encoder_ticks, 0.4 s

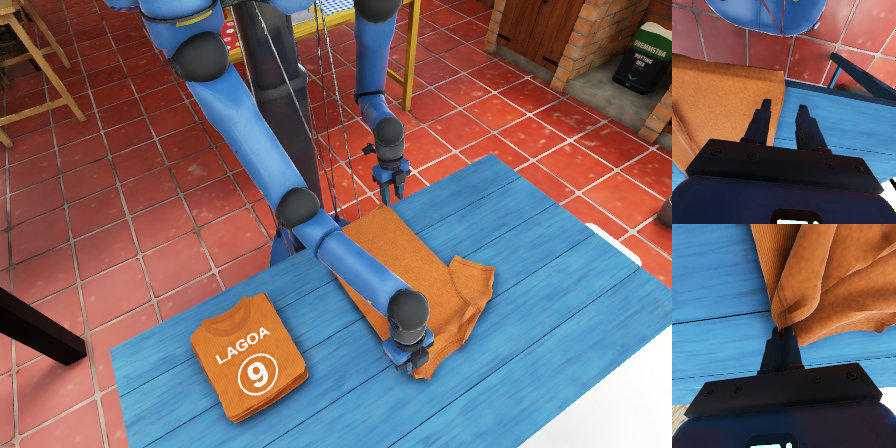R joints -11 40 55 -1 -87 9, 679 -107 812, 13 0 -99, -4 100 0, 3. L joints -25 -26 140 -4 -107 23, 273 142 833, 14 0 -99, 0 100 0, 36. Torso joints 638. Base. Camera 863 -331 1676, -56 27 -79, 51 86 -7
1925,2499,2670,2031,1061,2148,3,1769,1749,3640,2007,836,2315,36,638,0,0,2048

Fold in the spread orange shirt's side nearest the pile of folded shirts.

1928,2498,2666,2034,1072,2145,18,1768,1749,3640,2007,836,2315,36,638,0,0,2048
